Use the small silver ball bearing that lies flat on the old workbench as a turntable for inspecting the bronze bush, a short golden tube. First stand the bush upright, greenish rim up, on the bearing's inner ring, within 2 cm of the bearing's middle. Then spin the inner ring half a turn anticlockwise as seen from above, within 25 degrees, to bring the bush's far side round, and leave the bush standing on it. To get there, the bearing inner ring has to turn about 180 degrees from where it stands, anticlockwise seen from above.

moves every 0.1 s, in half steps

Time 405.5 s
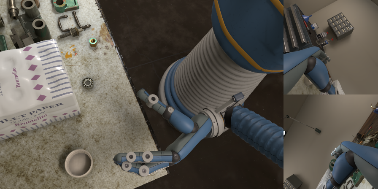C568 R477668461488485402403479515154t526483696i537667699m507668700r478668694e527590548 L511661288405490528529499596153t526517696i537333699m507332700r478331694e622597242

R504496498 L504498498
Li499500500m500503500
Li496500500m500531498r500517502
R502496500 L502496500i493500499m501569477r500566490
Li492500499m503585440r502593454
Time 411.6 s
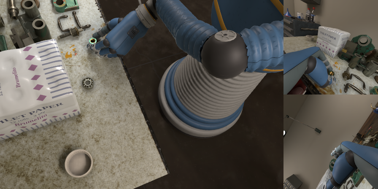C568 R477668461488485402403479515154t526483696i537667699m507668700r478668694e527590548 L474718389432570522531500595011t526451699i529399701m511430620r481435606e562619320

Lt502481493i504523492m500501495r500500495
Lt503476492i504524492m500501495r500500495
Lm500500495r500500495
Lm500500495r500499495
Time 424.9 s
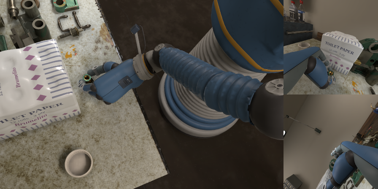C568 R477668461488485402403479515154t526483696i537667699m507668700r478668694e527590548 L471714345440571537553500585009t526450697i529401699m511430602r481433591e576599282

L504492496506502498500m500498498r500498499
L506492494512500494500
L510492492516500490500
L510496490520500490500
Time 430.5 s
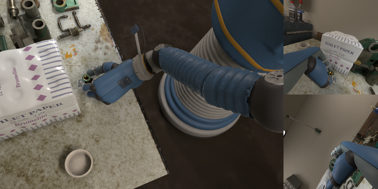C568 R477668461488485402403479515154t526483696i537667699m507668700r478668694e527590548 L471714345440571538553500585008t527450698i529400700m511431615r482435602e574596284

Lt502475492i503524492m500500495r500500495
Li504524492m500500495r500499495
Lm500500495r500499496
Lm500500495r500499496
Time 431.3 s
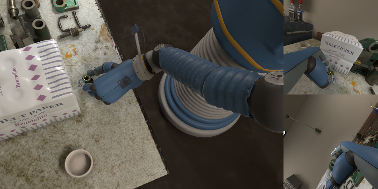C568 R477668461488485402403479515154t526483696i537667699m507668700r478668694e527590548 L471714345440571538553500585008t526450697i529400700m511430604r481433592e574596284

L508492496512500494500
L512492492518500490500t504475492m500498498r500498498
L512496490520500490500
L510498490518500490500
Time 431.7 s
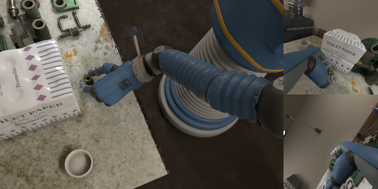C568 R477668461488485402403479515154t526483696i537667699m507668700r478668694e527590548 L472714345443570544553490584009t526449697i529400700m511428601r481431590e577594281

L506506494512496492500
L504514498506488496500
L504514502502478498500
L506514506500466500500
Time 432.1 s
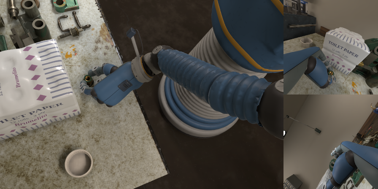C568 R477668461488485402403479515154t526483696i537667699m507668700r478668694e527590548 L472714345442569543547485587009t527450698i529401700m511428601r481431590e577594280

L506512508500458498500
L506512510500452498500
L506512512500448498500
L506510512500446498500
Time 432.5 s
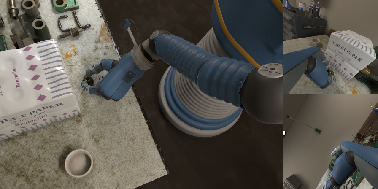C568 R477668461488485402403479515154t526483696i537667699m507668700r478668694e527590548 L472714345433569528524485596010t528450698i530402699m511428601r481431590e572598288

L504510512500446498500
L504510512500446498500
L504510512500446498500e466562588
L502510512500446500500
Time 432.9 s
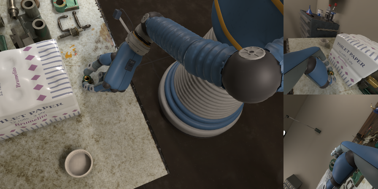C568 R477668461488485402403479515154t526483696i537667699m507668700r478668694e527590548 L471714345428569508496485599010t528451698i530402699m511428601r481431590e567604300

L502510512500446500500
L502510512500446500500
L502510512500448500500
L502510510500452498500
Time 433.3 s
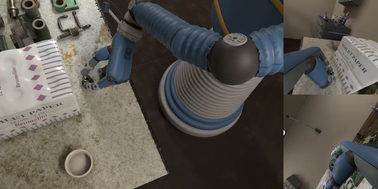C568 R477668461488485402403479515154t526483696i537667699m507668700r478668694e527590548 L471715346429569487469485594010t528450698i530401699m511428601r481431590e563611313

L502510510502462500500
L502508508500472498500
L502502508496484498500
L502494508490492494500
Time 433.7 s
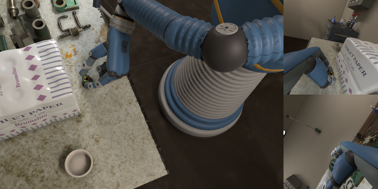C568 R477668461488485402403479515154t526483696i537667699m507668700r478668694e527590548 L471715346432570476455487588010t528450698i530401699m511428601r481431590e561616323

L502492510484498490500
L502490510480500490500
L502490508482500492500
L504490502
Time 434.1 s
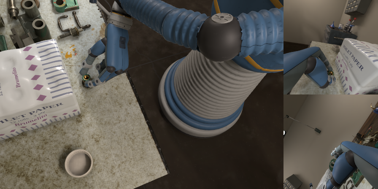C568 R477668461488485402403479515154t526483696i537667699m507668700r478668694e527590548 L471714347436570469454498589009t527450698i529401700m511428601r481431590e560617330

L506492494494500498500
L510494486
L510498486
L508502490
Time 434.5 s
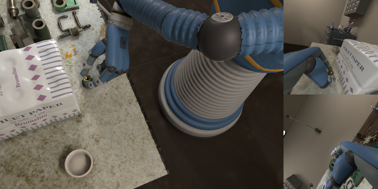C568 R477668461488485402403479515154t526483696i537667699m507668700r478668694e527590548 L471714346437570468454499589009t527450698i529401700m511428601r481431590e560617331

hold
L504502498
L504498498
L504498498
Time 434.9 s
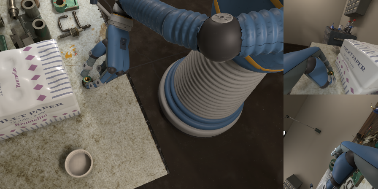C568 R477668461488485402403479515154t526483696i537667699m507668700r478668694e527590548 L472714345437570468454500589009t527450697i529401700m511428601r481431590e560617331

hold
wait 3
L504498498
hold
hold
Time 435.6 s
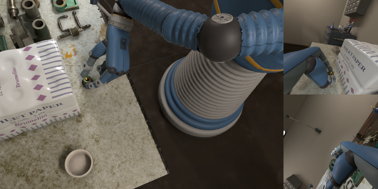C568 R477668461488485402403479515154t526483696i537667699m507668700r478668694e527590548 L472714345437570468454499589009t527450697i529401700m511428601r481431590e560617330

L504498498t501487497i501512497
Lt499500500i500501500
Lt500502500i500499500
Lt500503500i500498500
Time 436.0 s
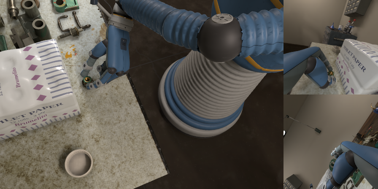C568 R477668461488485402403479515154t526483696i537667699m507668700r478668694e527590548 L472715345437570468454499589013t527452698i529399700m511428601r481431590e560617330

Lt500503500i500497500
Lt500507500i499493500m500500503r500502504
Li499493500m500505507r500502508
Lt499504500m500500508r500502508
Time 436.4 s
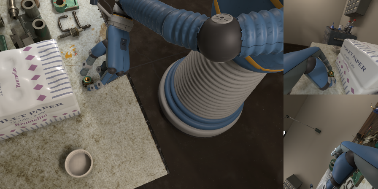C568 R477668461488485402403479515154t526483696i537667699m507668700r478668694e527590548 L472715345437570468454500589021t527459698i528392700m511431606r482433595e560617330

Lm500500506r500501509
Lm499497508r500502508
L504488500t500507500i499493500m499498506r500502507
L504474502t500516500i499485499m499498505
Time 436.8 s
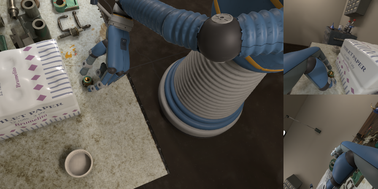C568 R477668461488485402403479515154t526483696i537667699m507668700r478668694e527590548 L472714345437570468454500589030t526463698i528387700m511428615r482435605e560617330

L506452504i499486499m500500503
L508426506i499491500r500500501
L508404508m500501502
L506388508m500501503
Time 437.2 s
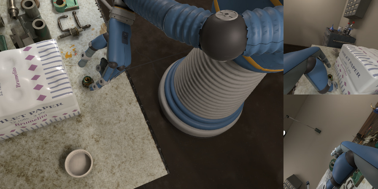C568 R477668461488485402403479515154t526483696i537667699m507668700r478668694e527590548 L473704346436570468454499589047t527475698i527374700m511429618r482435606e560611328

L504382506m500501502
L502386502
L504402500e494434504
L502420500e494440514
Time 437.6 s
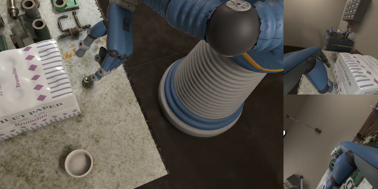C568 R477668461488485402403479515154t526483696i537667699m507668700r478668694e527590548 L473688347436570468454499589048t526476698i526374700m511430619r482435607e559600324

L504442500e496450518
Le496474518
L502480498
L504492498
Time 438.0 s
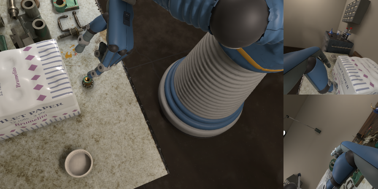C568 R477668461488485402403479515154t526483696i537667699m507668700r478668694e527590548 L473682347437570468454499589048t526476698i526374700m511430619r482435607e559593325

hold
hold
hold
hold
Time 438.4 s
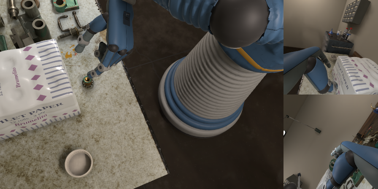C568 R477668461488485402403479515154t526483696i537667699m507668700r478668694e527590548 L473682347437570468454499589048t526476698i526374700m511430619r482435607e559592325

hold
hold
hold
hold
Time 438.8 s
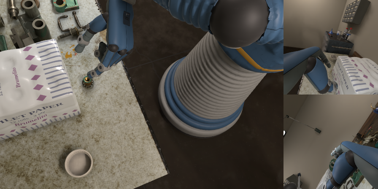C568 R477668461488485402403479515154t526483696i537667699m507668700r478668694e527590548 L473682347437570468454500589048t526476698i526374700m511430619r482435607e559592325

done
